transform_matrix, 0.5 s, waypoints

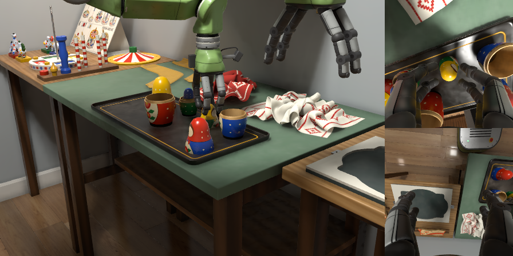R 480 -352 235, 0 0 -100, 0 100 0, 126, tips 18 -74 147, 18 74 147, -18 74 147, -18 -74 147. L 575 -5 56, -1 0 -100, -47 -88 1, 42, tips 18 29 147, 18 -29 147, -18 -28 147, -18 29 146. Camera -162 -755 399, 63 69 -36, 73 -68 -3
right matrix: -1.000 0.000 -0.001 0.480 0.000 1.000 0.001 -0.352 0.001 0.001 -1.000 0.235; gripper: 0.126; thumb: 0.018 -0.074 0.147; index: 0.018 0.074 0.147; middle: -0.018 0.074 0.147; ring: -0.018 -0.074 0.147
left matrix: 0.885 -0.466 -0.007 0.575 -0.466 -0.885 -0.002 -0.005 -0.006 0.005 -1.000 0.056; gripper: 0.042; thumb: 0.018 0.029 0.147; index: 0.018 -0.029 0.147; middle: -0.018 -0.028 0.147; ring: -0.018 0.029 0.146

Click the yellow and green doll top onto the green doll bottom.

right matrix: -1.000 0.001 -0.001 0.479 0.001 1.000 0.001 -0.352 0.001 0.001 -1.000 0.235
left matrix: 0.885 -0.466 -0.003 0.574 -0.466 -0.885 -0.004 -0.005 -0.001 0.004 -1.000 0.046; gripper: 0.041; thumb: 0.018 0.028 0.147; index: 0.018 -0.027 0.147; middle: -0.018 -0.027 0.147; ring: -0.018 0.028 0.146
